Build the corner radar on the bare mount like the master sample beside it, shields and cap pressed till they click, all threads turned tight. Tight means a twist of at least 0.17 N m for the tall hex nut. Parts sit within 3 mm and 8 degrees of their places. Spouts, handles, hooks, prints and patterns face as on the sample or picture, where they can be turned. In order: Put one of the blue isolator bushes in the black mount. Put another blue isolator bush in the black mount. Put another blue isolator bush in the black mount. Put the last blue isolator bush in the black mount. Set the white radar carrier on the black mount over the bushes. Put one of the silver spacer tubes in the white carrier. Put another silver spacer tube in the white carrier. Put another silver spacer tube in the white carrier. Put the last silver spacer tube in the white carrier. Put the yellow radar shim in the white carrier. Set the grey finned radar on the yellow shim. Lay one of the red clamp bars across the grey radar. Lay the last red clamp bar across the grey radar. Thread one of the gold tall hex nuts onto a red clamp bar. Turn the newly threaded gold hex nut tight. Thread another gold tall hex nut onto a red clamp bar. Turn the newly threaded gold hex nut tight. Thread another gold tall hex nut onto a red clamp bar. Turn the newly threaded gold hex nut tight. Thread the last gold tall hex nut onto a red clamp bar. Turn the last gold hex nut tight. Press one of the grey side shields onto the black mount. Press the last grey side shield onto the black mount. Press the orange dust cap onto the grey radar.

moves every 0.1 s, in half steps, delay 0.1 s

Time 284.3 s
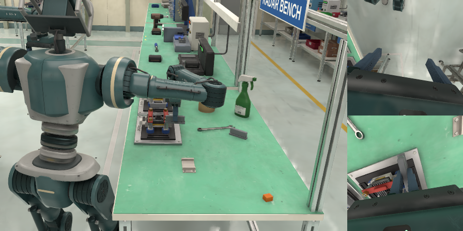C522 R501663632501600501496501400012e537609566 L357615660500600499403500523110e294555621

R434482490501488502500
R457488493501492502500
R478494495
R490498498
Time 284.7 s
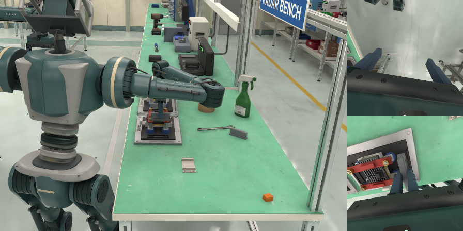C522 R488660630500600500503500400012e536611571 L357615660500600499403500523110e294555621

hold
hold
R500510500
R498524501
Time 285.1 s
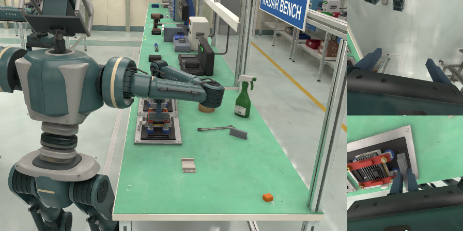C522 R487660630500600500503500400012e536612572 L357615660500600499403500523110e294555621

R498544501e501502497
R499556503e498508501
R501562502501500502500
R500562500
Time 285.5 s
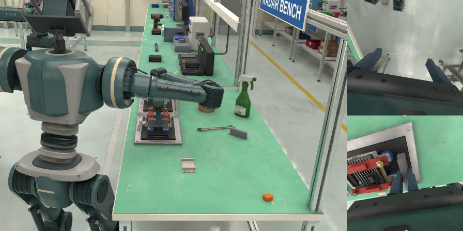C522 R487671630500600500503500400012e536614571 L357615660500600499403500523110e293555621

R499548498
R498532501
R498522501
R500518500
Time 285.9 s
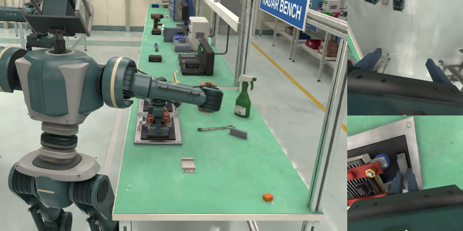C522 R487680630500600501503501400012e535616571 L357615660500600499403500523110e293555621

R500512500
hold
hold
R502510499
R505506498
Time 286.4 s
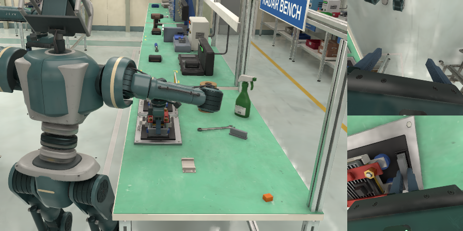C522 R487680630500600501503501400012e535616571 L357615660500600499403500523110e293555621

R504506500
R502504505
hold
R499498507
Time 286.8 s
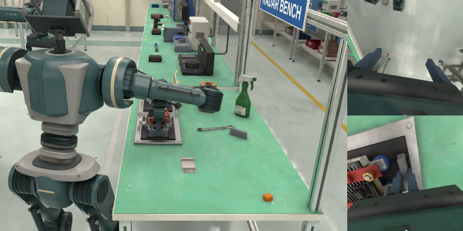C522 R488681630499600500504500400012e535617571 L357615660500600499403500523110e294555621

R496498506
R494498505
hold
R493498503
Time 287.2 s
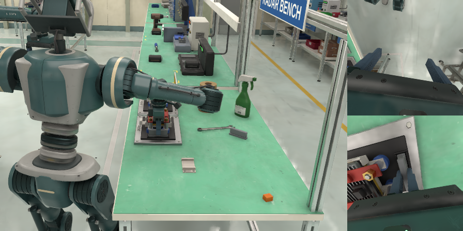C522 R487681630500600499504499400012e535617572 L358615660500600499403500523110e294555621

R494498501
R493498499
R495498498
R497498497
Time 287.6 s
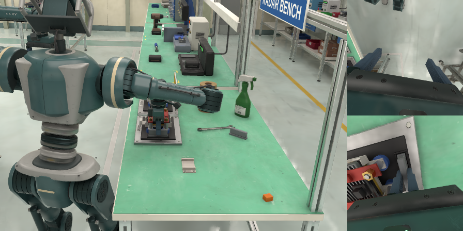C522 R487681630501600500503500400012e535617571 L357615660500600499403500523110e294555621

R498498496
R501498497
R502498499
R501498502
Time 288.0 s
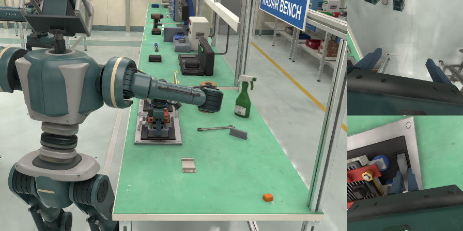C522 R488681629500600501503501400012e535616570 L357615660500600499403500523110e293555621

R499498503
R497498503
hold
hold
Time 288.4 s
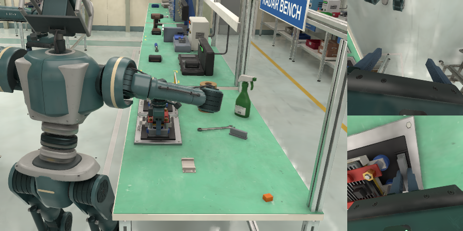C522 R487680630500600500503500400012e535617571 L357615660500600499403500523110e294555621

R498502501
R500504500
R502504499
hold
hold
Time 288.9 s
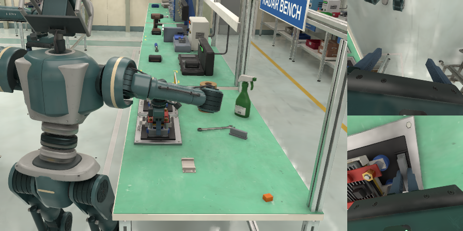C522 R487681630500600501503501400012e535616571 L357615660500600499403500523110e293555621

R500512500
R500520500
R500528500
R501534502
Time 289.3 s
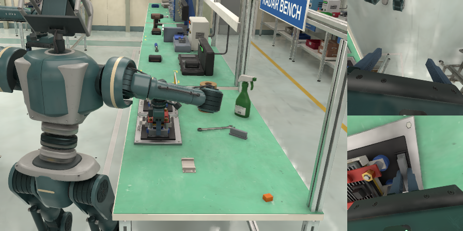C522 R487681630500600501504501400012e535617571 L357615660500600499403500523110e294555621

R501536502
hold
R500528500
R500518500
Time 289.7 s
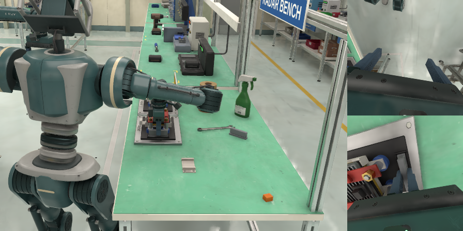C522 R487681630500600501504501400012e535617571 L357615660500600499403500523110e293555621

R500510500
R501502502
R501498502
hold
R501496502
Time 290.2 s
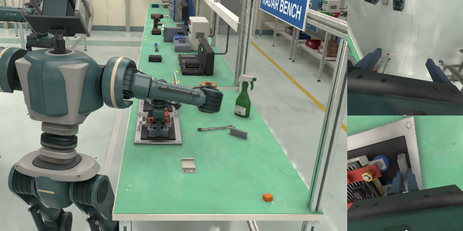C522 R487681630500600500504500400012e535617571 L357615660500600499403500523110e293555621

hold
hold
R501496502500500500514
hold
hold
